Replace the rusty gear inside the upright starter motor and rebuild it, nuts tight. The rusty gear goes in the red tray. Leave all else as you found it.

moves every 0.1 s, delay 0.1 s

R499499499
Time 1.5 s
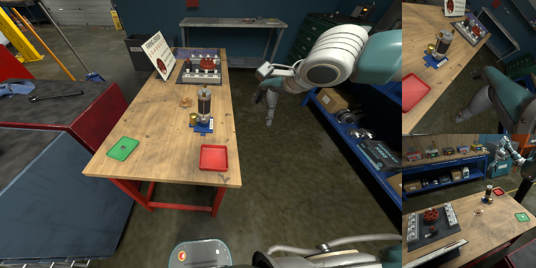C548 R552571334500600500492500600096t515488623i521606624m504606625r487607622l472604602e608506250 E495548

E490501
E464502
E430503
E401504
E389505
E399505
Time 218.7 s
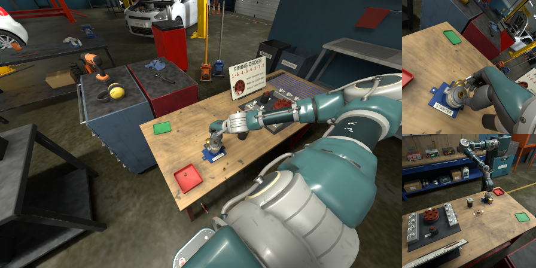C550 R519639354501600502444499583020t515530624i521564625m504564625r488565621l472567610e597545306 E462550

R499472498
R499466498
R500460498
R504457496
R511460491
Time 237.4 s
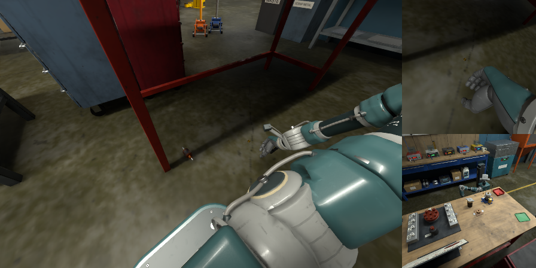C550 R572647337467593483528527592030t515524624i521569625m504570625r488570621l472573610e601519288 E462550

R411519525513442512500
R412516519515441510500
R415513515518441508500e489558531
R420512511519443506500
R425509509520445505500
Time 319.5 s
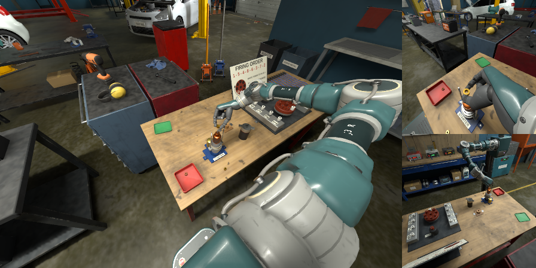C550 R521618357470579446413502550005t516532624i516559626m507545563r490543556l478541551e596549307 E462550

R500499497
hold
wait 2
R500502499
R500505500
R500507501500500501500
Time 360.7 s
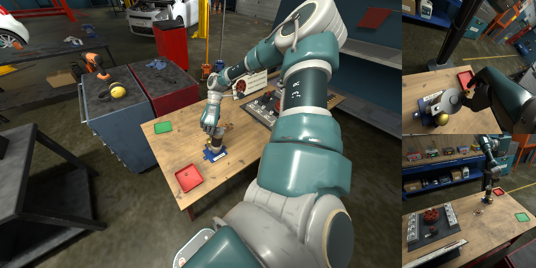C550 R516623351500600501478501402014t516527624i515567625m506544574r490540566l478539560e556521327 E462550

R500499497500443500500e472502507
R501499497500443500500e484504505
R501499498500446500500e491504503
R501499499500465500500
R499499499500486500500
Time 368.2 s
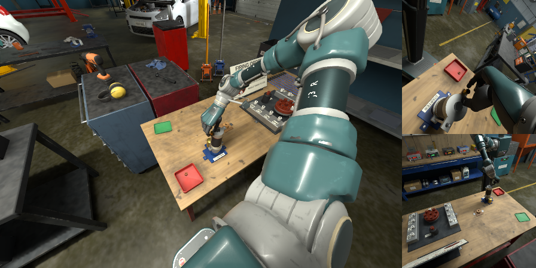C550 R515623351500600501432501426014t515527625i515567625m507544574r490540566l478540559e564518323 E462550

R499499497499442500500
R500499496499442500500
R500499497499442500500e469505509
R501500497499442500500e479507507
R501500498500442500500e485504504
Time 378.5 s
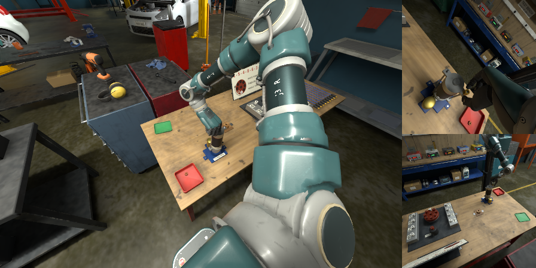C550 R516623351500600500579500439008t515530624i516563626m506544574r490540566l478539559e541520330 E462550

Rt500504500i501493500
Rt500504500i501494500
Rt500504500i500499500
Rt500504499i501494498m500500499
Rt501509497i502489496m500500497r500500498l501500498
Rt501512495i502485494r500500497
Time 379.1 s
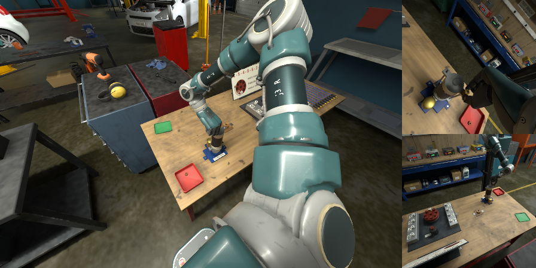C550 R516623351500600500579500439002t515533625i516558626m506544574r490540566l478539559e541520330 E462550

R500499498500503500500t501512496i502485494m500500497l501500497
R499499498500522500500t501513496i502485494m500500497r500500497
R499499499501543500500m500500497r500500497l501500498
R499499499501556500500i502486495m500500497l500500498e525515502
R499499499500559500500m500500497r500500497l500500498
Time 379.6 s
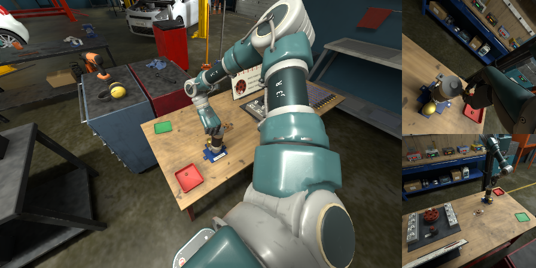C550 R516623351500600501551500414001t515534624i516557626m506544569r490540561l479539556e544522331 E462550

R499499499500560500500
R500499499500559500500m500500497r500501497l500501498
R500499499501559500500
R500499499501559500500
R500499499501559499500t503513496m500500497r500501498l500501498
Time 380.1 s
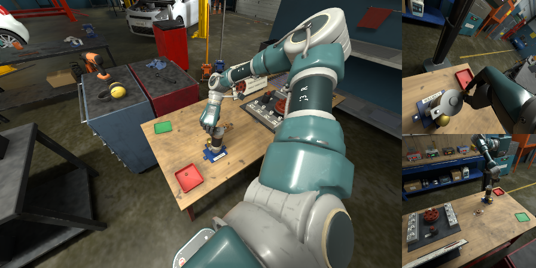C550 R515623351500600500452500412001t514534624i516557626m506544565r490541558l478540553e562525327 E462550

R500499499501559499500
R500499499501559500500
R500499499501559500500m500501499r499502499
R500499498501559500500
R500499498501559499500
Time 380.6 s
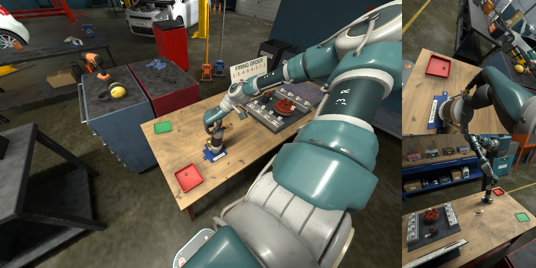C550 R514623351500600499400500495002t515534624i516557626m507545563r490542556l478541551e579520314 E462550

R501499498501559499500
R501499498501559499500
R501500498501559499500
R501500498501559499500
R501500498501559500500
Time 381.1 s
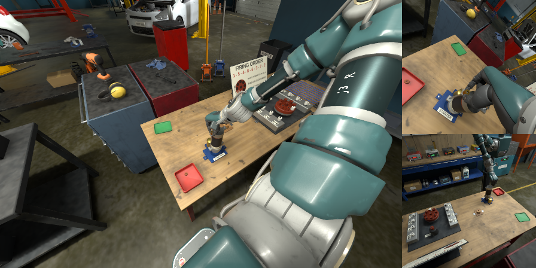C550 R514623351499600499444500583002t515534624i516557626m507545562r490543556l478541551e571506311 E462550

R500500498501558500500e475508520
R500500497500558499500e482518523
R500500497499559499500e484525525
R500500497499559499500e479524524
R500500497500559500500
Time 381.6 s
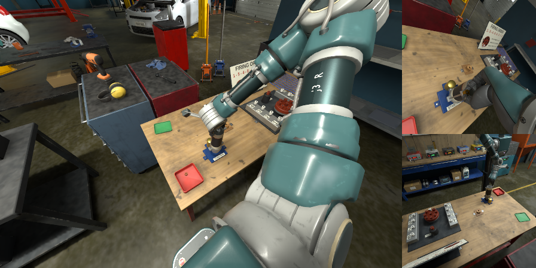C550 R515623351499600500541501591002t515534624i516557626m507545562r490543556l478541551e560511321 E462550

R500500497500559500500e479522518
R500500497499555500500
R500500497499536500500
R499500497499515500500
R499500497500503500500
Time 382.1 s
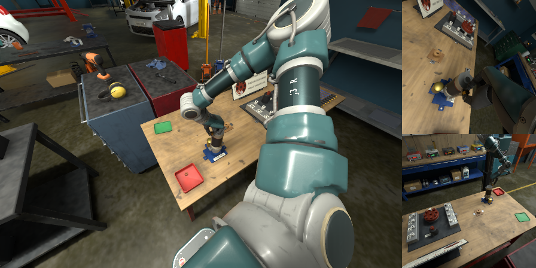C550 R516622351500600500595500531002t515534624i516557626m507545562r490543556l478541551e550519328 E462550

hold
hold
hold
R500500498500497500500t501507498i501493498
R500500498500493500500t500499500i500499500
R500500499500476501500i500501500
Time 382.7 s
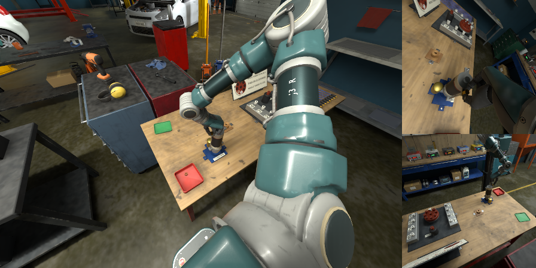C550 R516622351500600500595500531002t515534624i516557626m507545562r490543556l478541551e549519329 E462550

R500500499499458501500t500498500i500501500
R500500499500446500500t500498500i500502500
R500500500500444500500t500497500i500502500
R499500500500444500500t500493500i499510499m500498503r500498504l500500502
R498500499500444500500t500495500i499510499m500499503r500499504l500499503e549502476
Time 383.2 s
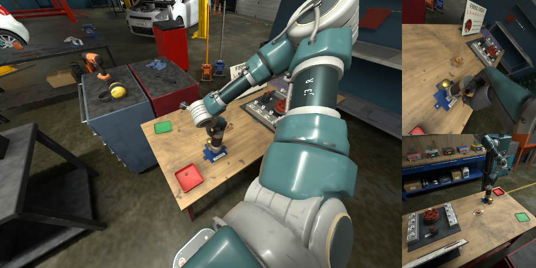C550 R516623351500600499555500583007t515531624i516560626m507546562r490543556l478541551e561518324 E462550

R498500498501444500500t499498500i499510498m500500506r500498507l501498506e541496473
R498500498501445501500m500500504r500500504e529488473
R499499498501445501500t500501500i500499500m500497505r500500504l500500503
R499499499500445500500i500497501m500498504r500500502l500500502
R500499499500445500500m500500505r500500502
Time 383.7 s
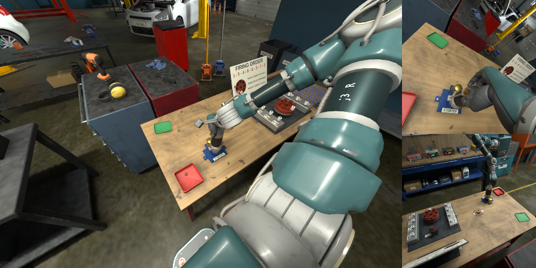C550 R514623351500600500463500593015t515527624i515570624m507544569r490541563l478540557e578514312 E462550

R499499500500445500500l501499502
R499498499500445501500m500501502r500500501l501500501
R499499499499445501500i500499500r500499501l501500501e490506513
R499499498499445501500m499500501
R500500498499445500500r500499501
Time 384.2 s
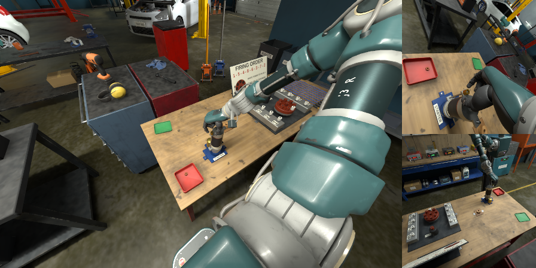C550 R514623351500600500403500524013t515527624i515568625m507543573r490541565l479539559e574510312 E462550

R499499497499444500500
R499499497499444500500
R499499497499445500500
R499499497499445500500
R499499497499445501500
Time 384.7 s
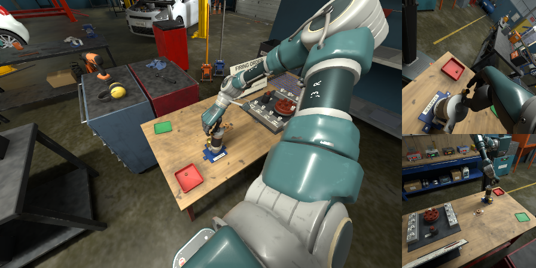C550 R515624351501600501425501434013t515527624i515567625m506543574r490540566l479539559e564518323 E462550

R499499497499449501500
R500499497499467500500
R500499497500486500500
hold
hold
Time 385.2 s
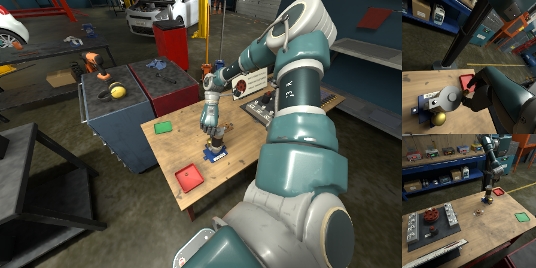C550 R516623351500600500484500401013t515527624i515567625m506543574r490540566l479539559e552521329 E462550

hold
Rt500505500i500495500
hold
Ri500495500
Rt500504500i501495500
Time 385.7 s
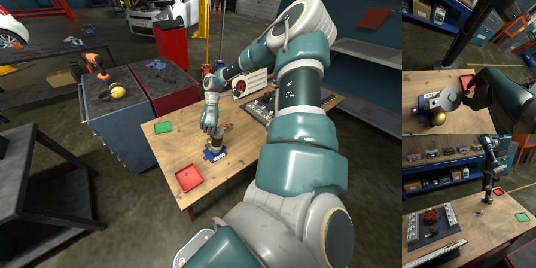C550 R516623351500600500483500401008t515530624i515564625m506543574r490540566l479539559e552521329 E462550

Rt500504500i501495500
Rt500504500i501495500
Rt500499500i500495500
Rt500503499i500497499
Rt501509497i501492497m500500498r500500498l500500499
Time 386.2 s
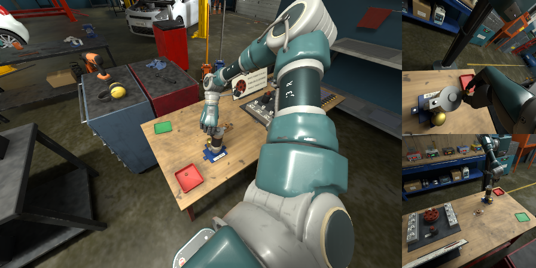C550 R516623351500600500483500401003t515532625i516558626m506543574r490540566l479539559e552521329 E462550

Rt501515495i502488495m501500497r500500497l500500497
R500500499500512499500t501516495i502487495l501500497
R500499499500533499500m500500497r500500497
R500499499501551500500m500500497r500500497l501501498
R500499499501557500500m500500497l500500498e539494481
R500499499501558500500m500500497r500500497l500500498
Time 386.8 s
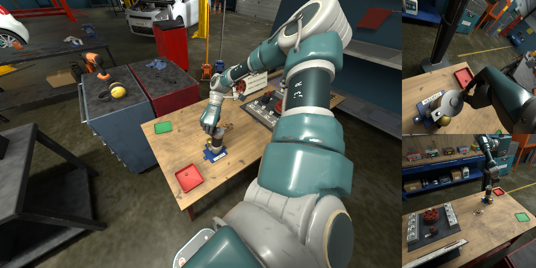C550 R516624351501600500448500415001t515535624i516558625m506544570r490540562l479539556e560520326 E462550

R499499499500558500500m500500497l500500498
R499499499501559500500t503513496m500500497r500501497l500501498
R500499499501558500500
R500499499501558499500m500500497r500501498l500501498
R500499499501558500500
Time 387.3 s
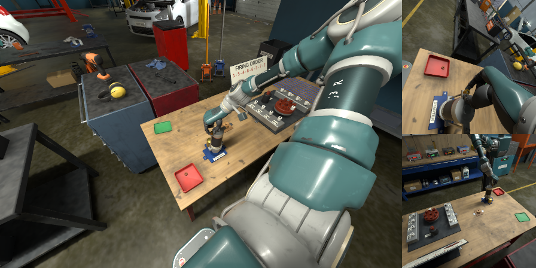C550 R514623350500600500400500499001t514535624i516558625m507544566r490541558l478540553e573513314 E462550

R501499499501558499500
R501500499501558499500t503514495m500501498r500501499l500501499
R501500499501558499500
R501500499501557500500e501518513
R501500499500557500500r499502499
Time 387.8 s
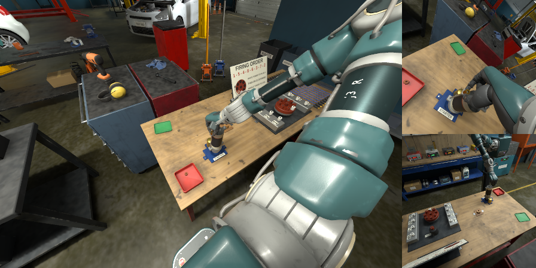C550 R514623351500600499445500584001t515535624i516558625m507545563r490542556l478542551e578511311 E462550

R500500499500557499500e479520527
R500499498500558499500e466512528
R501500498500558499500
R500500498500546499500
R500500498500525499500
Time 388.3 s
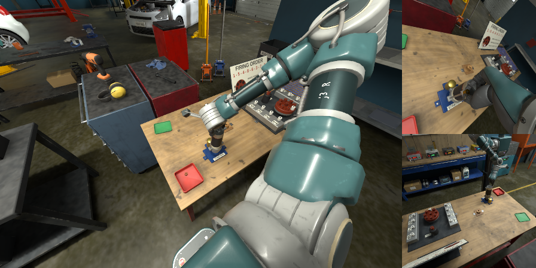C550 R515623351499600500541501591001t515535624i516557625m507545563r489543556l478542551e566519322 E462550

R501500498
hold
hold
R500500498t502511497i502490497
Rt500504499i500497499
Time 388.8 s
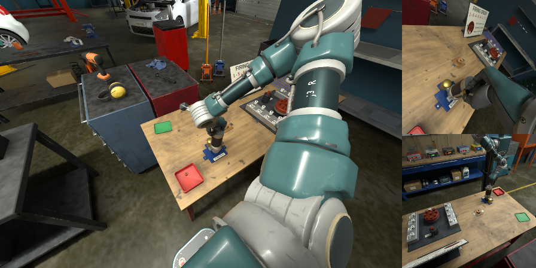C550 R516623351500600500560500580001t515535624i516557625m507545563r489543556l478542551e561519325 E462550

Rt500499500i500501500
Rt500499500
Rt500498500i500502500
Rt500498500i500502500
Rt500494500i499507500m500500502r500499501l500499501
Rt500492500i499512500r500499502
Rt500493500i498514500m500499507r500498506l501498505
Ri499512500m500499504r500499504l501499503
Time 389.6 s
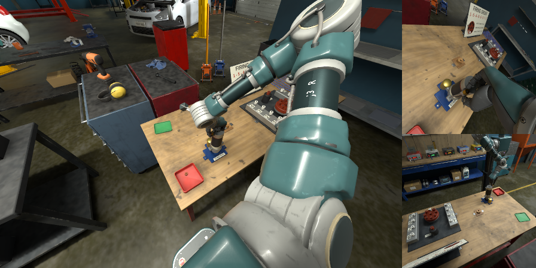C550 R516623351500600500559500580014t515527624i516566625m507545564r490542557l478541552e561519325 E462550

Rt500498500i499508500m500499508r500499507l501499506
hold
R500499499m500500505r500499504l501499504
R501494499i499503501l500500502
R501488499r500500501
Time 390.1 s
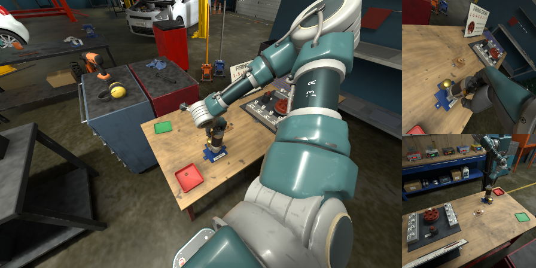C550 R516623351500600500559500580019t515524624i515573625m507543573r490540565l479539559e561519325 E462550

R501483498i499501501
R502481498i500497500
R510479498500498500500i501495500
R521478498500494500500e538497477
R530483498501487500500e549501469
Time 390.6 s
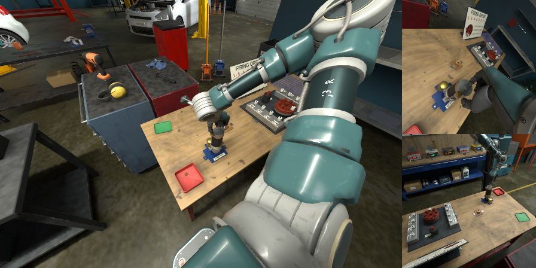C550 R519614351500600500558501582019t515524624i515572626m507544574r490540566l478539560e567516321 E462550

R533490497501481501500e544493462
R532496497501478501500i500499500e530478458
R531496498502474502500e514461453
R532496498502469503500e511462450
R533496497501463504500e513470450
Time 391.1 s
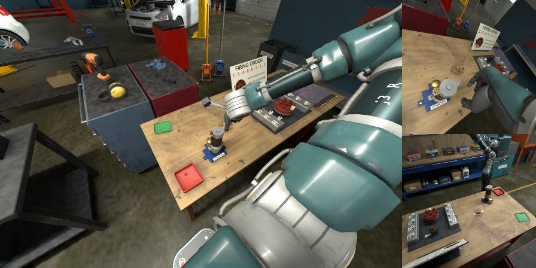C550 R532611350497600501524500597018t515524624i515570626m507544574r490540566l478539560e583508302 E462550

R533498497500459506500e513482457
R532500498499456507500
R528500499497454507500
R523499499496453507500
R519499499494454507500
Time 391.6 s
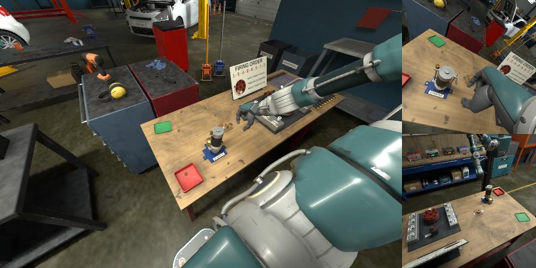C550 R547611350488599493452500588018t515524624i515570626m507544574r490540566l478539560e588499285 E462550

R517500499493454507500
R516501499491454506500
R514501499490457505500
R511501499490463504500
R507500499492472502500
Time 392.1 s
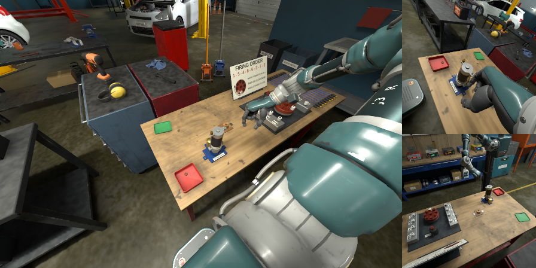C550 R557611349492595471404501529018t515524624i515570626m507544574r490540566l478539560e586507298 E462550

R503499498496485501500
hold
hold
R499499497500500500500
hold
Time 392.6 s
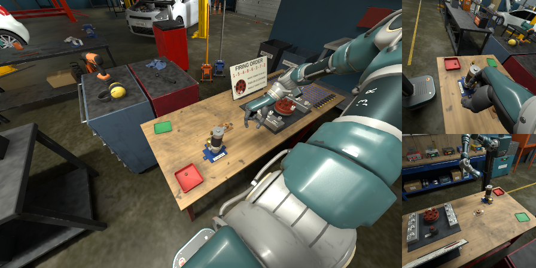C550 R559611349497594465401500511018t515524624i515570626m507544574r490540566l478539560e586513304 E462550

B499499498
B499496494
B498491489
B497486483
B496481477
